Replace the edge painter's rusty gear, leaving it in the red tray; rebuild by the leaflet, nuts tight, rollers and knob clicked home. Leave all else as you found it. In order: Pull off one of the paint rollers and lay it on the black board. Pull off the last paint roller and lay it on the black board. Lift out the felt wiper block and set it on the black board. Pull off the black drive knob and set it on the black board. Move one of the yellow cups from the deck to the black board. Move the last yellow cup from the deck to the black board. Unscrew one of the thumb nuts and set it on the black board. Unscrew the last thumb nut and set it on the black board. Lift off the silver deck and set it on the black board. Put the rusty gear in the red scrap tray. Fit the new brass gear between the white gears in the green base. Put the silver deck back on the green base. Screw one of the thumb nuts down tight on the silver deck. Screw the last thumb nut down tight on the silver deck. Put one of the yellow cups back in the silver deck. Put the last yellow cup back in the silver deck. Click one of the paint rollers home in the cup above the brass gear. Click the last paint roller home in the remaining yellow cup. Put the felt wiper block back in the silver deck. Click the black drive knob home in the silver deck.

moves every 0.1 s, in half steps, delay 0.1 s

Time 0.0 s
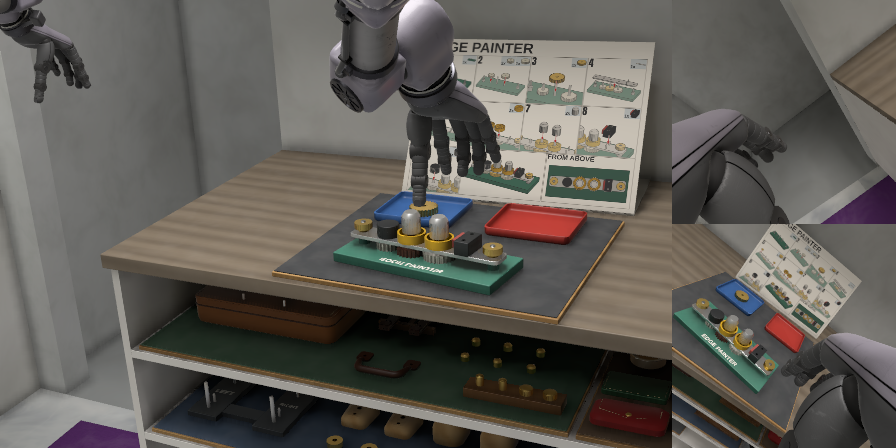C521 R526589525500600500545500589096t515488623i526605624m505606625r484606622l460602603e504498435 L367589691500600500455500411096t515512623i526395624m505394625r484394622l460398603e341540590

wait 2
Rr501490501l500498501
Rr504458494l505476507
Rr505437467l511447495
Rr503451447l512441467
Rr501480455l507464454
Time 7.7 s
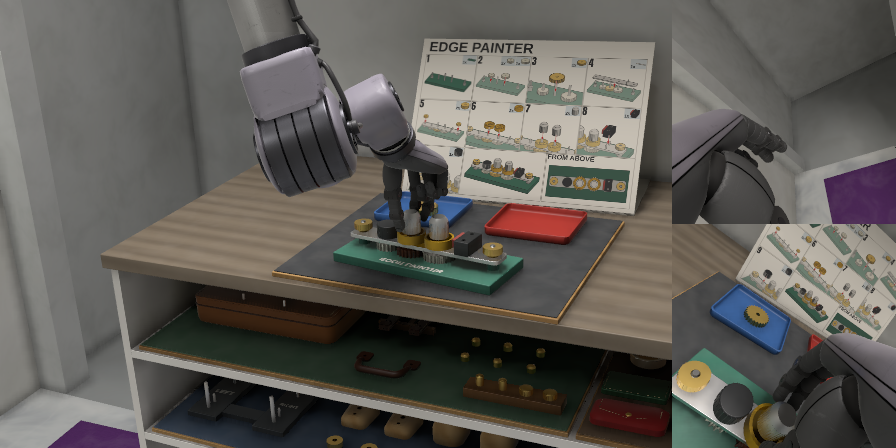C521 R521625590500600500558500582033t515521624i522569626m505570625r489540566l473538560e489565491 L322589672500600500489500401096t515512623i526395624m505394625r484394622l460398603e328556569

Ri499494500m500495500
Rt500504500m500495500
Rt500504500i500499499m500495500
Rt500504500i500500499m500501500
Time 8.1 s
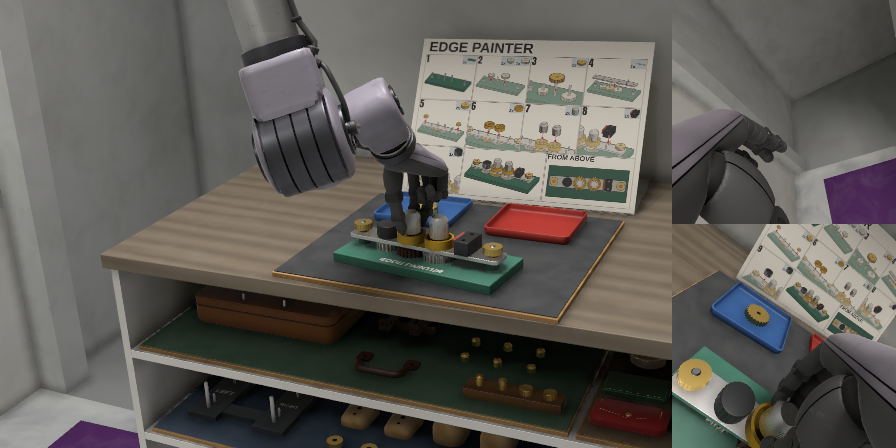C521 R521625591500600500558500582025t515526624i522566626m505565626r489540566l473538560e489565491 L322589672500600500489500401096t515512623i526395624m505394625r484394622l460398603e328556569

Rt500504500
Rt500504500
Rt500504500
Rt501513496i499493498m500492497r500500498l500500499
R500496500t502526490i499486496m500486494r500500497l500500497
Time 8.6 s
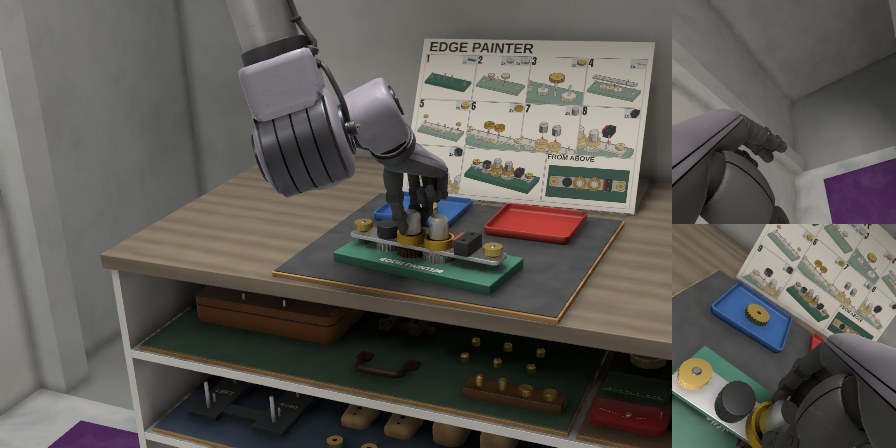C521 R521625590500600500558500582022t515529625i522567625m505567625r489540566l473538560e489565491 L322589672500600500489500401096t515512623i526395624m505394625r484394622l460398603e328556569

R502494501t504535483i498480493m500481491r500500497
R502490501t504536483i498479493m500480491r500500497l500500497
R502488501t504537481i498479492m500480490r500500497l500500498
R502490501r500500497l500500498
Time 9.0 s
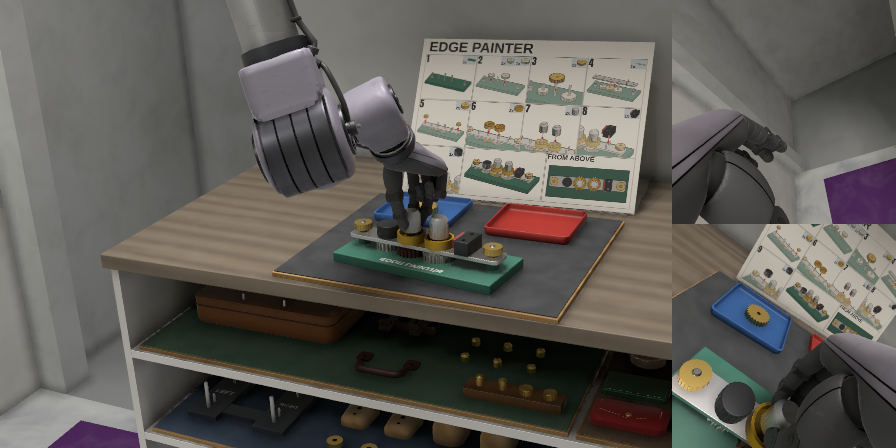C521 R521624591500600500558500582018t515532624i522565625m505565625r489540562l473538556e489565491 L322589672500600500489500401096t515512623i526395624m505394625r484394622l460398603e328556569

R500494500r500500497l500500498
R502494501r500501497l500500498
R503492499
R503486499t506536481r500501498l500501498
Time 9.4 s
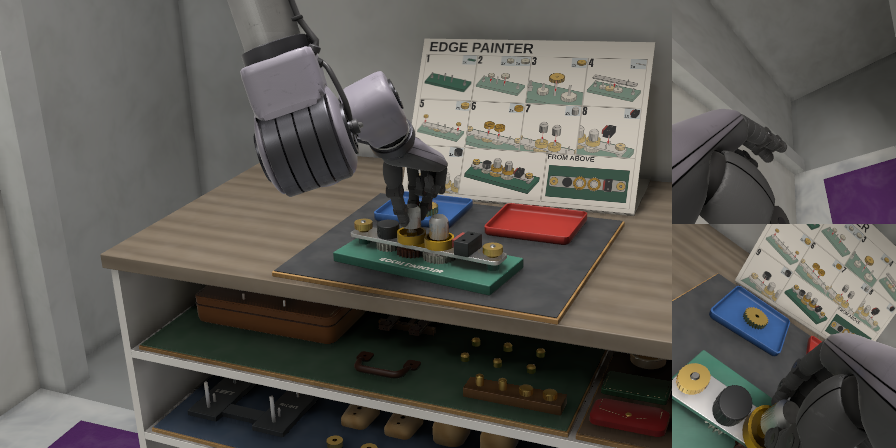C521 R521623591500600500558500582018t514532624i522565625m505565625r488541558l473538554e490564491 L322589672500600500489500401096t515512623i526395624m505394625r484394622l460398603e328556569

R499476497
R484474492
R463478484r500501499l500501499
R442494473
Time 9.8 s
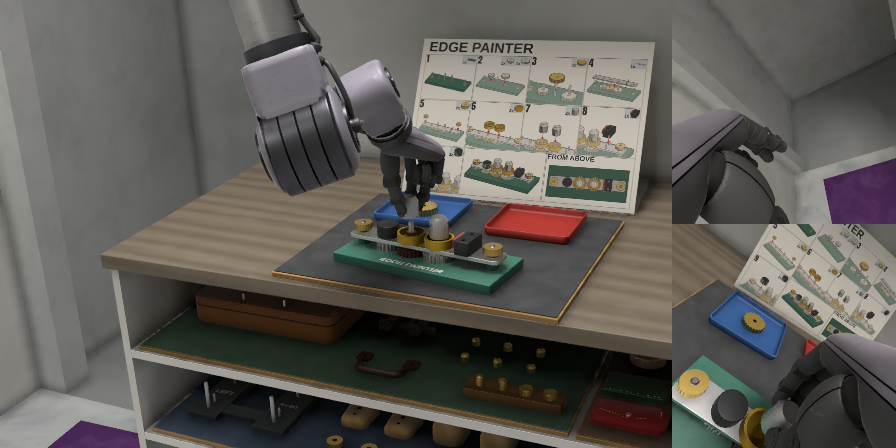C521 R519619589500600500558500582018t515532623i522565625m505565625r488541557l473539552e490564489 L323589672500600500489500401096t515512623i526395624m505394625r484394622l460398603e328556569

R427508467
R423528466
R427544467
R442558473
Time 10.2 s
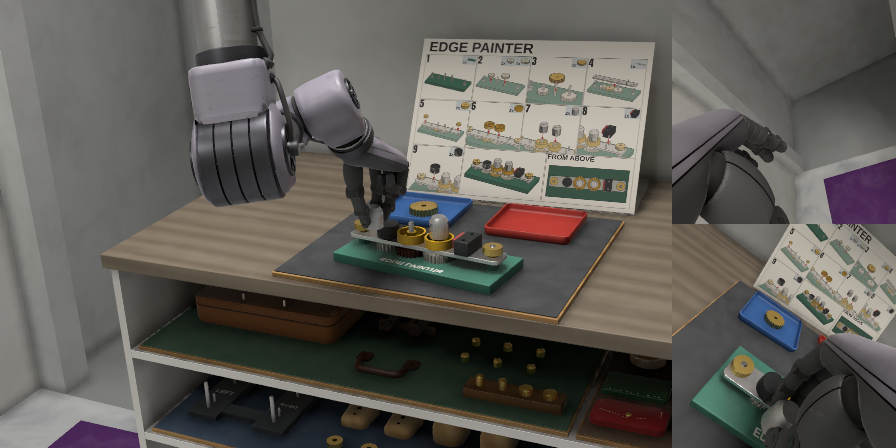C521 R503623582500600500558500582018t515532623i522565625m505565625r488542556l472539551e469565484 L322589672500600500489500401096t515512623i526395624m505394625r484394622l460398603e328556569

R460562480
R478558489
R491548496
R498532499500502500500
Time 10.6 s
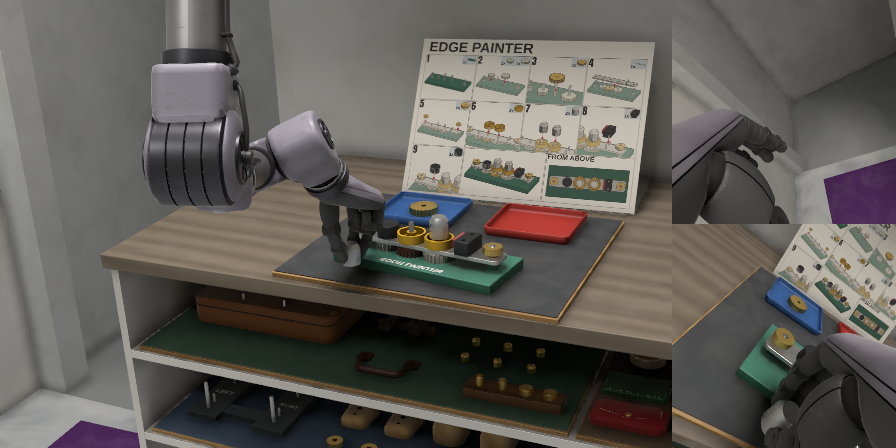C521 R497634579500600500558500582018t515532623i522565625m505565625r488542556l472539551e462565483 L322589672500600500489500401096t515512623i526395624m505394625r484394622l460398603e328556569

R500522500
R500514500
R500510500
hold
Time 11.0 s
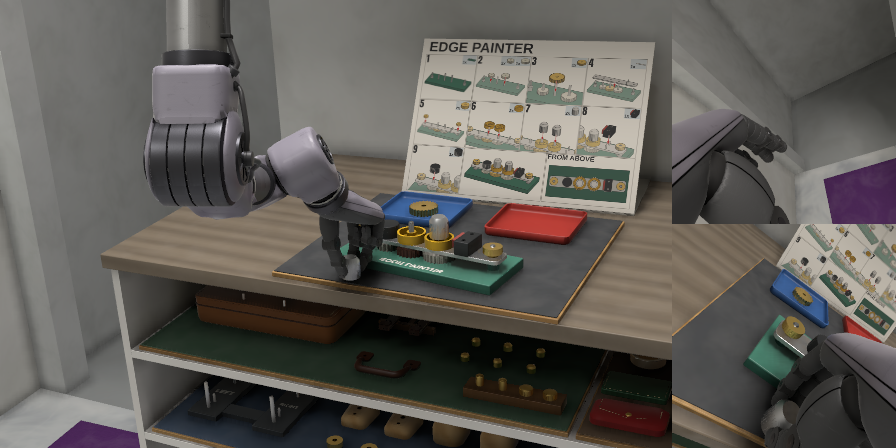C521 R497638580500600500558500581018t515532623i522565625m505565625r488542556l472539551e462565485 L322589672500600500489500401096t515512623i526395624m505394625r484394622l460398603e328556569

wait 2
R501502498t503520493i499489497m500489496
Rt500499500i500499500m500499500
Ri500501500m500501500
hold
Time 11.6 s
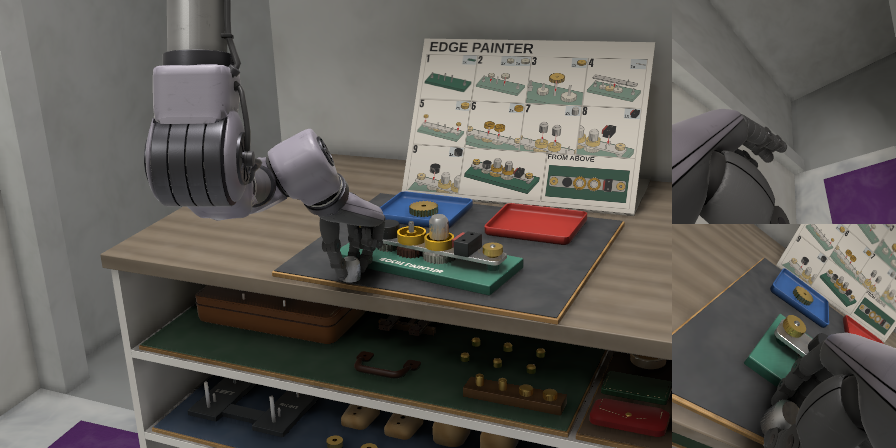C521 R497639579500600500558500581021t514530624i522565625m505566625r488542556l472539551e462565485 L322589672500600500489500401096t515512623i526395624m505394625r484394622l460398603e328556569

Rt500501500i500501500m500501500
Ri500501500m500502500
R501490503t500497499i500505500m500506500
R501478503t501492500i501507500m500509500r500499505l500499504
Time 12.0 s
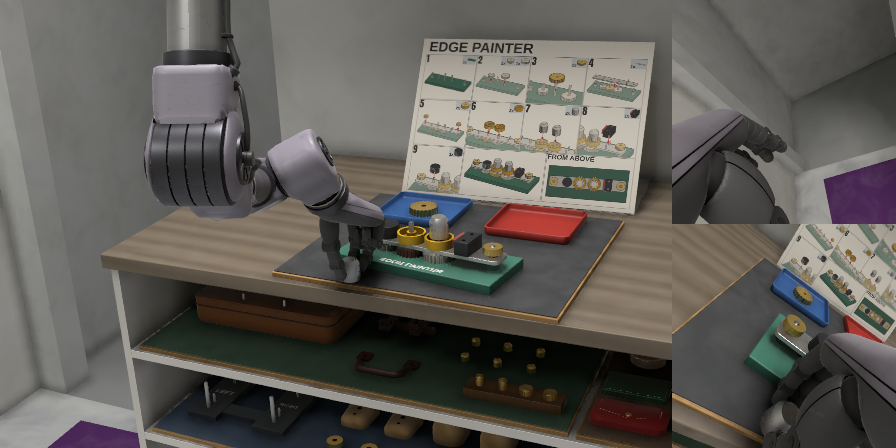C521 R497638579500600500559500581025t514528624i522568625m505568625r488542556l472539551e462565485 L322589672500600500489500401096t515512623i526395624m505394625r484394622l460398603e328556569

R502464501l500498505
R503452499t500496501i500502500m500502500r500499505l500498505
R513438501t500496500i500503500m500502500r500499505l500500504
R528430505t500495500i500504500m500503500r500499504l500500503
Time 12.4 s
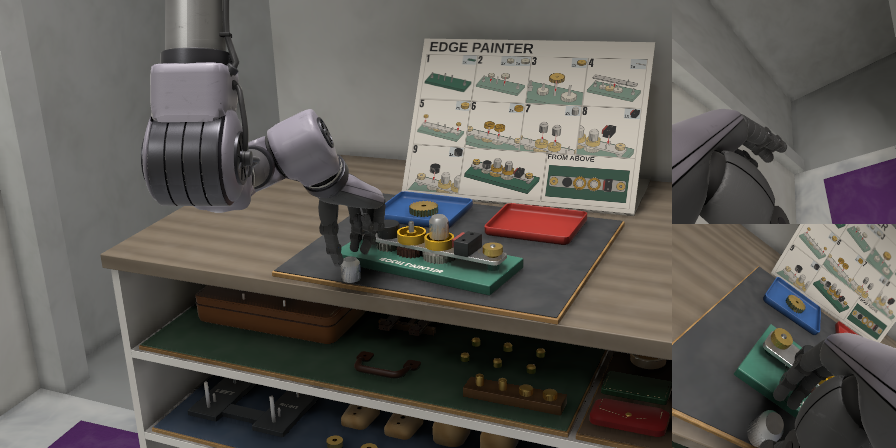C521 R498629580500600500559500581038t515521624i523574625m505575625r489541563l473537557e462564483 L322589672500600500489500401096t515512623i526395624m505394625r484394622l460398603e328556569

R555434508t500496500i500503500m500502500r500499503
R579444511
R596460512r500500501
R603474512
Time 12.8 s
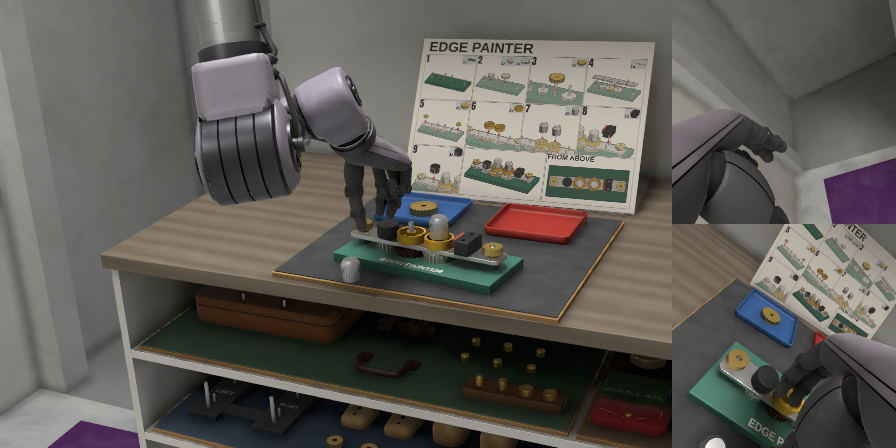C521 R513617581500600500558500581045t515517624i523577625m505577625r489540566l473537559e483562481 L322589672500600500489500401096t515512623i526395624m505394625r484394622l460398603e328556569

R590490511
R576498510
R551504507
R535508503
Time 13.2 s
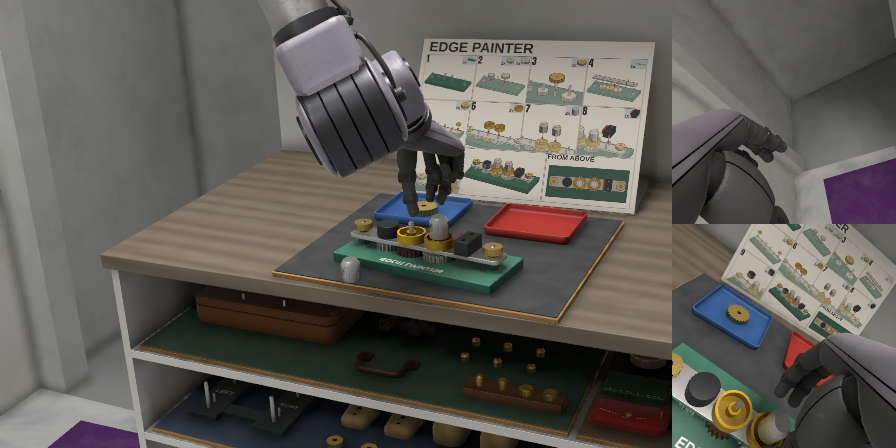C521 R528616583500600500558500581045t515517624i523577625m505577625r489540566l473537559e501557482 L322589672500600500489500401096t515512623i526395624m505394625r484394622l460398603e328556569

R516508502
R506504500
hold
hold
hold
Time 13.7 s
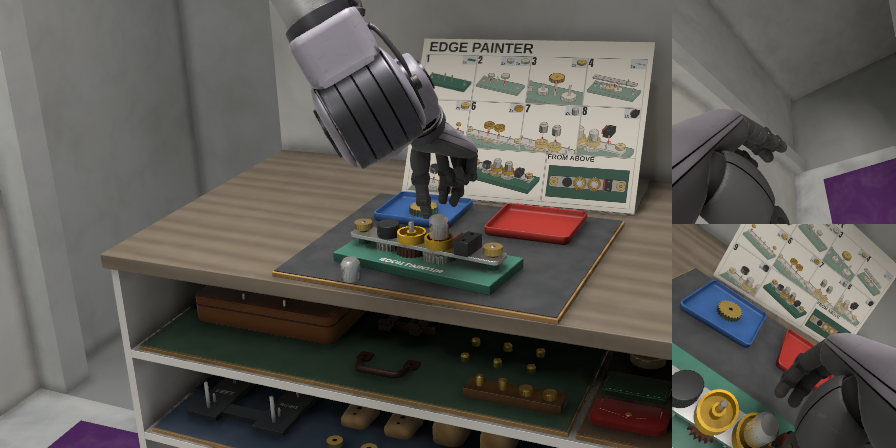C521 R531617583500600500559500581045t515517624i523577625m505577625r489540566l473537559e506555483 L322589672500600500489500401096t515512623i526395624m505394625r484394622l460398603e328556569

R498508499t500502500i500499500m500499500
R498518499t500505500i500495500m500496500
R497528501m500496500
R500532500t500501500i500499500m500499500
